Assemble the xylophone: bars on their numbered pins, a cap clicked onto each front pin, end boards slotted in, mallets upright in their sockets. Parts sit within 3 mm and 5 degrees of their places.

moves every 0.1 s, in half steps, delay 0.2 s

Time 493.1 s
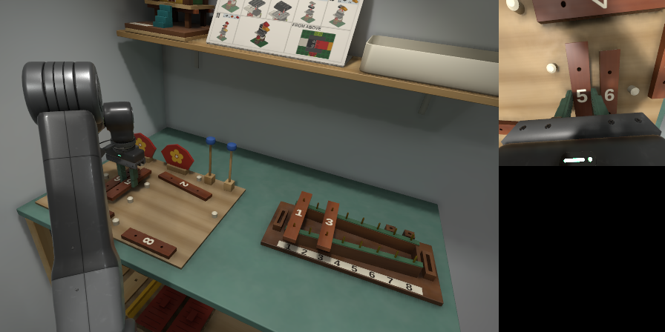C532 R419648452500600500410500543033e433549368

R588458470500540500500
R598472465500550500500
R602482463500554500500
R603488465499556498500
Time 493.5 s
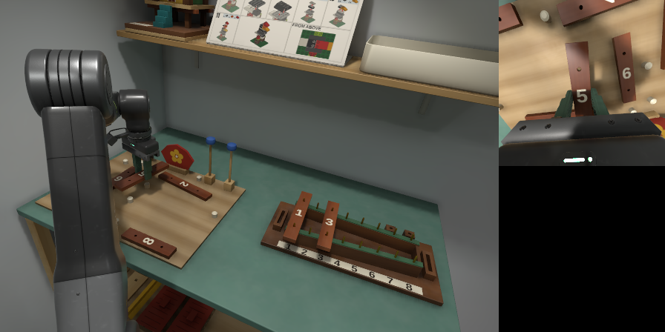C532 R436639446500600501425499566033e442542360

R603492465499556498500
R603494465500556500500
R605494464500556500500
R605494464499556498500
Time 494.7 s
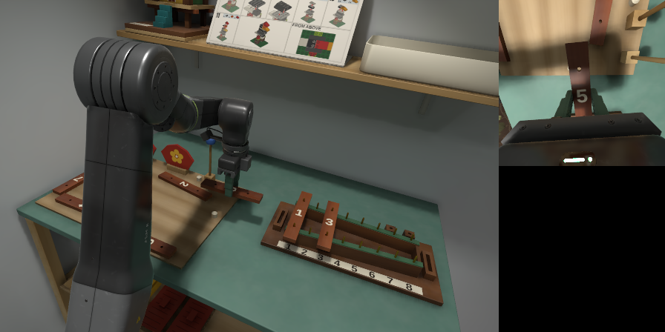C532 R505633424500600500545500589033e466537349

R603494465499556498500
R605494464499556498500
R605494464500556500500
R603494465500556500500
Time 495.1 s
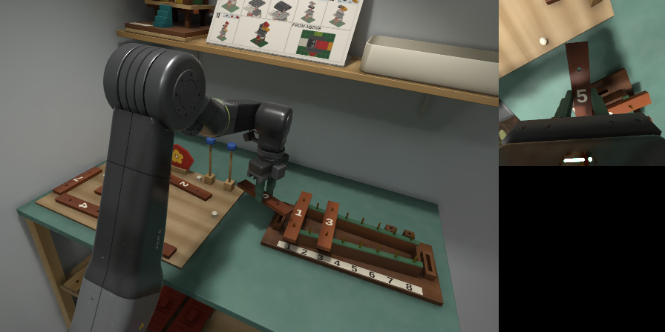C532 R528632417500600500579500562033e476538349

R603494465500556500500
R603494465500556500500
R603494465499556498500
R603494465499556498500
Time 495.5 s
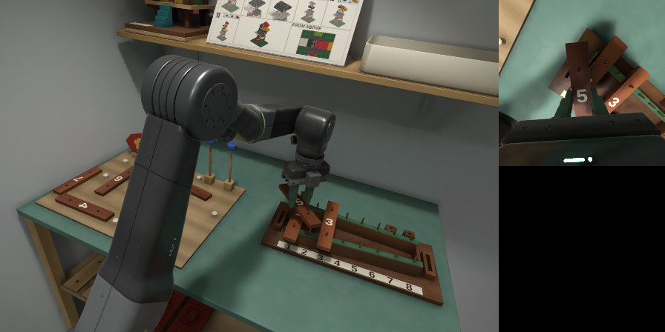C532 R551630409499600500597501523033e487542351

R603496465500556500500
R600498464500552500500
R597502466500544500500
R581512471500534500500
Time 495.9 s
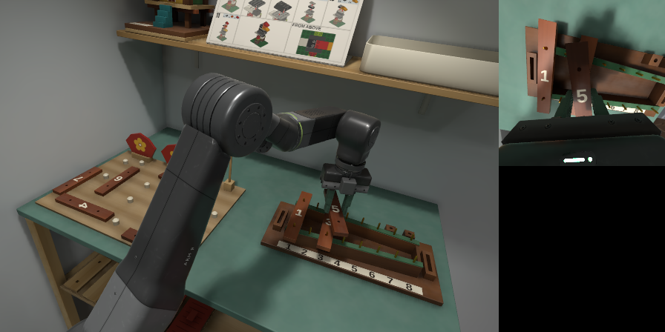C532 R573629402500600500598500480033e500549352

R561524478499522498500
R534528488499510498500
R515526495
R505518496
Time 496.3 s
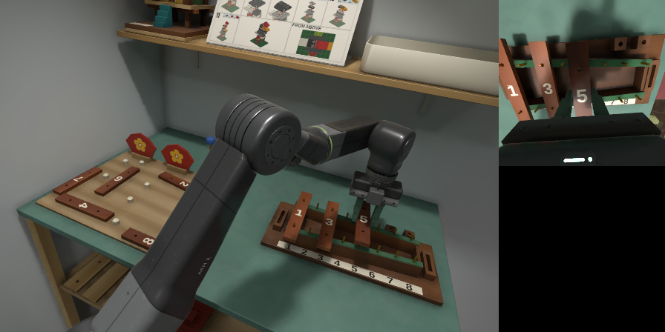C532 R587633397500600500593500463033e509555353

hold
hold
hold
hold
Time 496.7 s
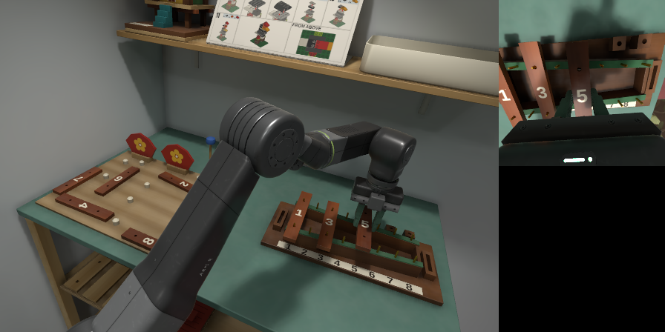C532 R587635397500600500593500463033e510556354

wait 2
R502500499
R503500501502502499500
R501504502
R499508498
R501510497
R504510498
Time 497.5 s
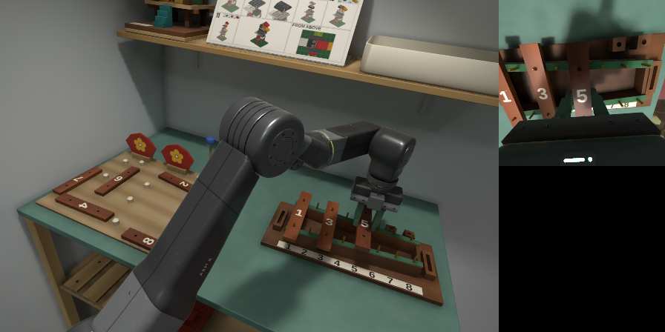C532 R587636398500600500592500462033e510556354

R502512499
R501512497
R501512497
R501512497
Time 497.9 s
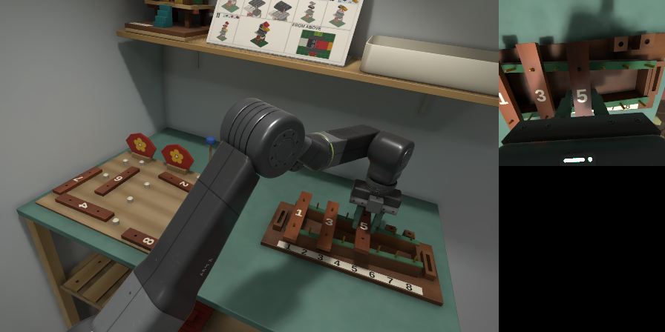C532 R588638398501600500592500462033e510556354

R501512497
R501512497
R502512499
R502512499
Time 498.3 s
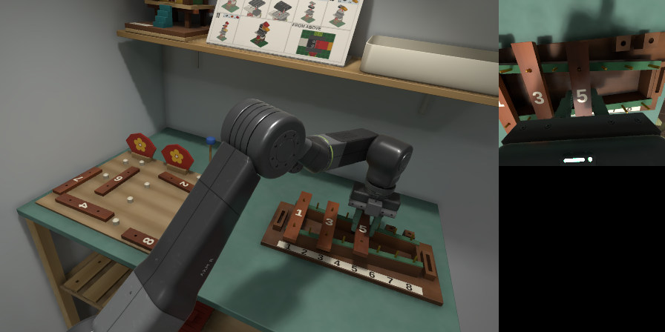C532 R588641398501600500593500462033e511557354

R501508497
R501504497
hold
hold
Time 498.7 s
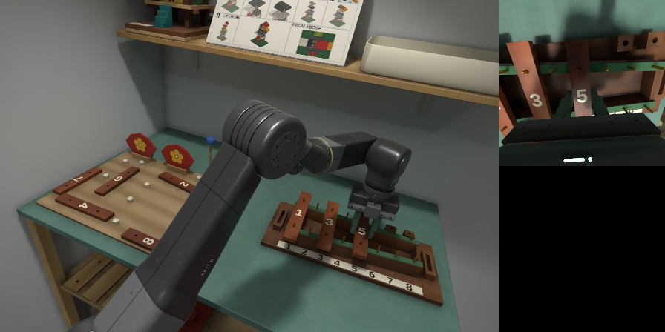C532 R588642398501600500593500462033e511557355

R501502497501500502510
R501502497501500502509
R502502499500500500500
hold
hold
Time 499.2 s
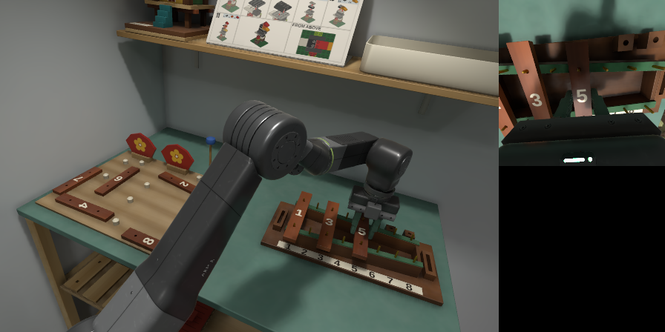C532 R588642398500600500593500462042e511557355

R501500497
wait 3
R501488497500500500504
R496472497
R483458497
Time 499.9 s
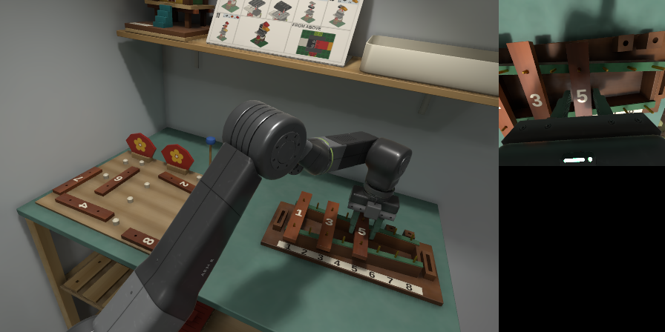C532 R588641398500600500593500462042e511557354

R467452496
R438460496
R414474496
R402488493
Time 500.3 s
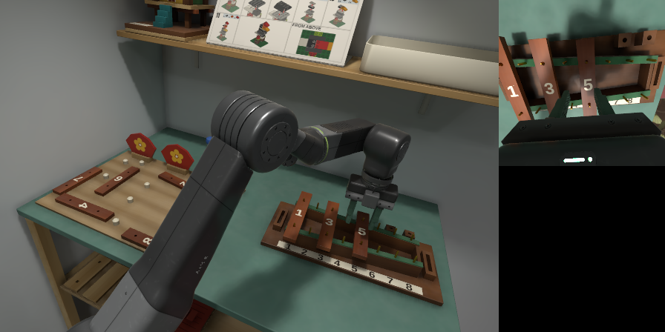C532 R580632397500600500593500462046e503550351

R399500492500498500500
R399506492501492502500
R399510492501482502500
R406512493498474501500
